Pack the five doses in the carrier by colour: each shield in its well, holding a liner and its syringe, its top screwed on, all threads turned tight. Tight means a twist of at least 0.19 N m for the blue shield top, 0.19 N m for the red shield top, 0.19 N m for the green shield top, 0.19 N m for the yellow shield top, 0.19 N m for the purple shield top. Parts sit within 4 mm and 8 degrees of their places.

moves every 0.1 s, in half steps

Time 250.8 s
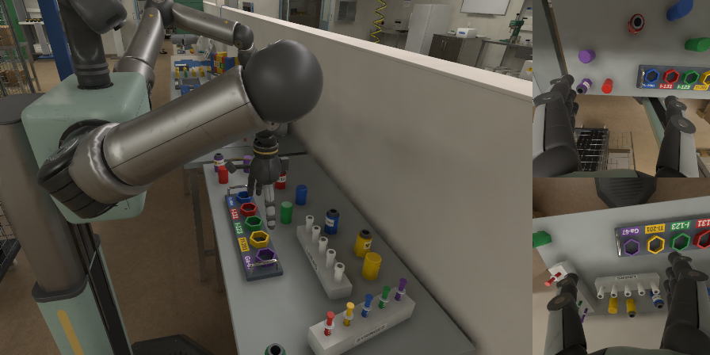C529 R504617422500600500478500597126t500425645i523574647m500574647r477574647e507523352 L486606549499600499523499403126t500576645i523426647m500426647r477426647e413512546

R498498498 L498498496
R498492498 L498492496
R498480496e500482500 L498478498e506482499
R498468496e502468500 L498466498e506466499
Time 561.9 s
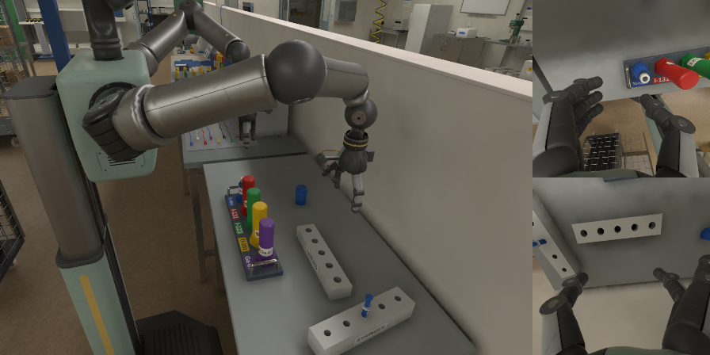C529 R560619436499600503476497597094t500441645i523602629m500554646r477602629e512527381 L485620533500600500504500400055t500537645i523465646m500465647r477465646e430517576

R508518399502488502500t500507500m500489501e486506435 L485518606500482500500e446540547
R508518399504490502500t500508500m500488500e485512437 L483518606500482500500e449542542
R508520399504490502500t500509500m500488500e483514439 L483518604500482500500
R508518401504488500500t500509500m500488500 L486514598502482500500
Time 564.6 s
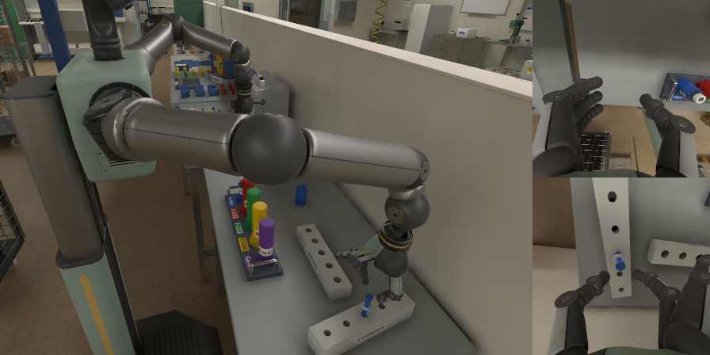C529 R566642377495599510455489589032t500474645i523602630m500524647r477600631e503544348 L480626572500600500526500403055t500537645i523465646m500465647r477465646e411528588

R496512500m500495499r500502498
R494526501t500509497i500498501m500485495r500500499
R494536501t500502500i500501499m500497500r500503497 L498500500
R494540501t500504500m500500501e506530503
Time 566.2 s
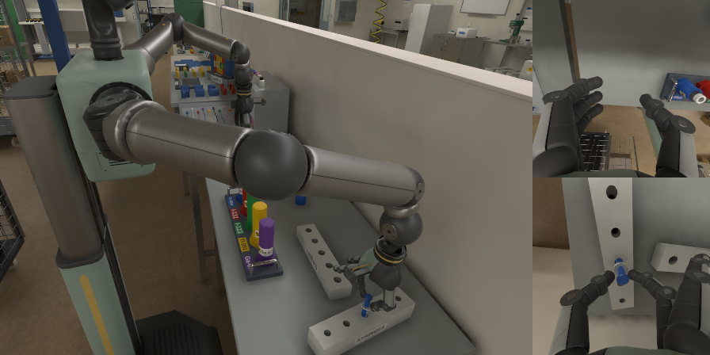C529 R565651377495599509455489589018t500481645i523598633m500518647r477602629e504550348 L480626572500600500526500403055t500537645i523465646m500465647r477465646e412528588

R498498502t500503500m500496500
Rt500504500m500495500
R498498502t500504500m500495500
Rt500504500m500495500
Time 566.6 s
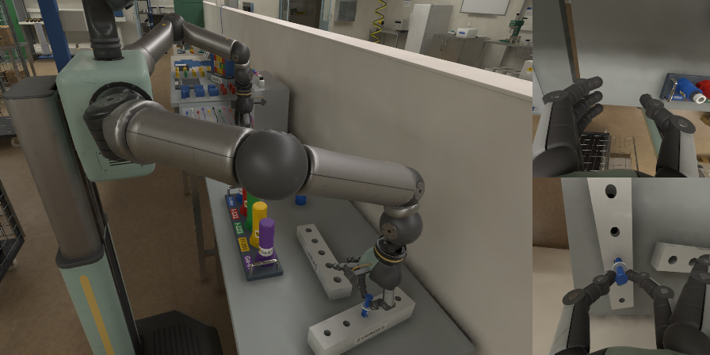C529 R565651378495599509455489589011t500485645i523601630m500513647r477602629e504550348 L480626572500600500526500403055t500537645i523465646m500465647r477465646e412528588

Rt500504500m500495500
Rt500501500m500498499
Rt500504498i500499500m500493496r500498502
R498496500t500508497i500497503m500487494r500494505
R498484500t500510496i500494505m500484493r500494505
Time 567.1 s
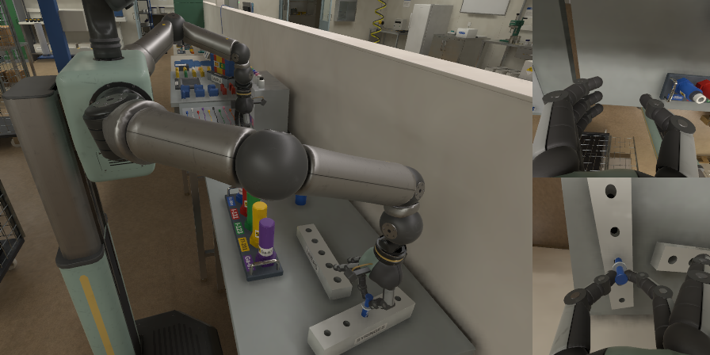C529 R565651378495599509455489589007t500486645i523598633m500511646r477599632e504550348 L480626572500600500526500403055t500537645i523465646m500465647r477465646e412528588

R498468500i500493505r500494505
R496448498t500510496i500493505r500494505
R496434500i500493505r500493505
R494428504500498498500i500493504r500493505
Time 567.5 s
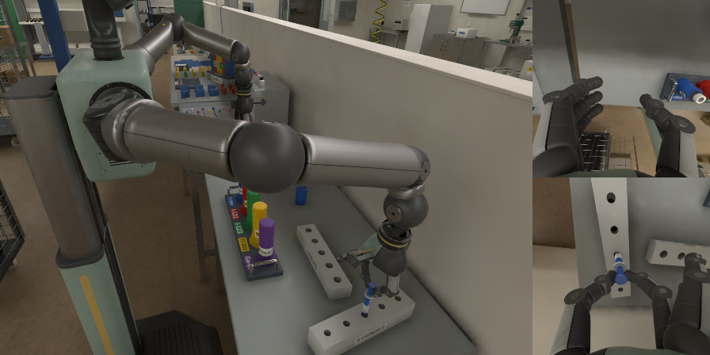C529 R565639378496599510455489588006t500486645i523590639m500511646r477591638e502546347 L480626572500600500526500403055t500537645i523465646m500465647r477465646e412528588

R489432513500496500500
R480438530498492500500i500496502r500495503
R470446549498486500500i500494503
R456460568500480500500e501472510
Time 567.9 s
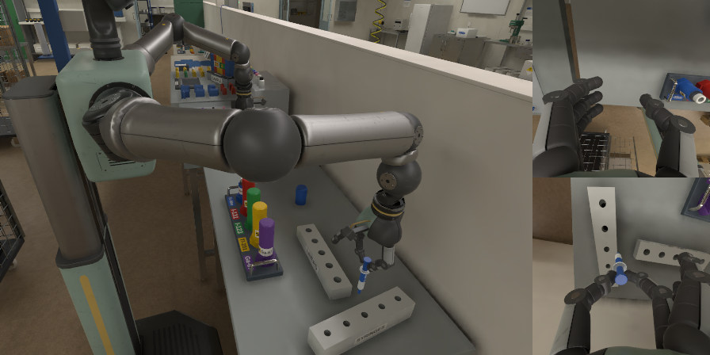C529 R561627386495600509448490585006t500486645i523583643m500511646r477586642e501541346 L480626572500600500526500403055t500537645i523465646m500465647r477465646e412528588

R445472583500476500500i500495502r500497501e503466516
R441480589498476500500i500496502r500497501e508468523
R441482591498474500500r500497502
R441484591500474500500r500495502
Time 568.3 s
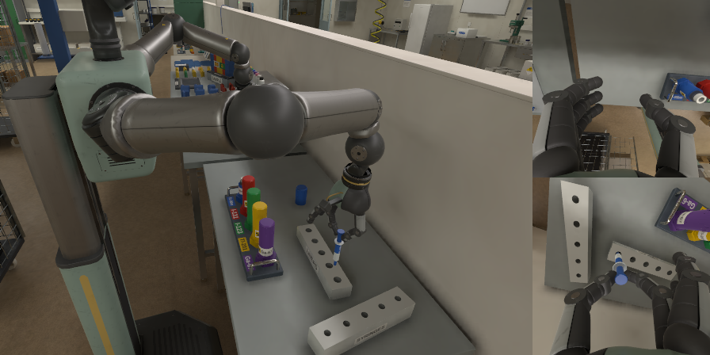C529 R549623405494600506432492573006t500486645i523578645m500511646r477582643e502535349 L480626572500600500526500404055t500537645i523465646m500465647r477465646e412529588

R443482589502474500500
R443484587500474500500r500498501e518470545
R443482587500474500500r500499500e519460557
R441482589500474500500e519464561
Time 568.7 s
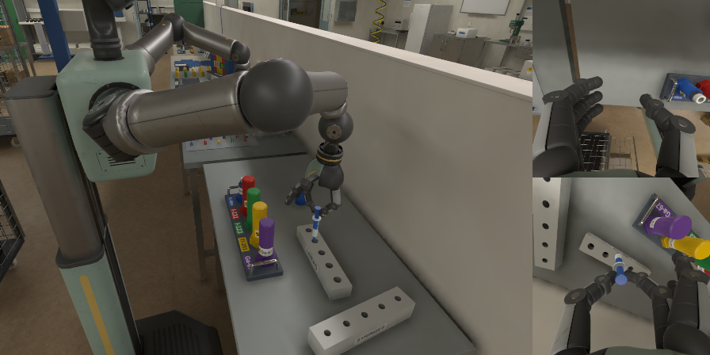C529 R537619425494600505419492559006t500486645i523578645m500511646r477578645e505529358 L480626572500600500526500403055t500537645i523465646m500465647r477465646e412528588

R441482591500474500500e519472563
R441484591500474502500
R443484587500474502500
R443484587502474502500
